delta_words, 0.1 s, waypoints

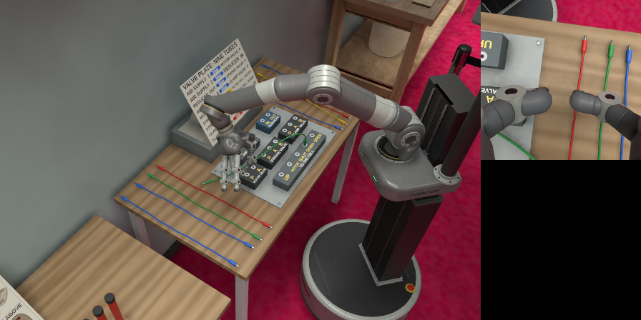R 33 1284 1126, 44 87 -24, -48 0 -88, 16, tips 0 -21 158, 30 125 157, 0 19 160, -30 124 157. Base. Camera 2344, 0 74 67, 100 0 0

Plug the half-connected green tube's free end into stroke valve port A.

R left 41 up 69 away 33 tipaway 1 ccw 16 tipleft 3 open 1t500499501i500501500m500501500r500500500 B500500500
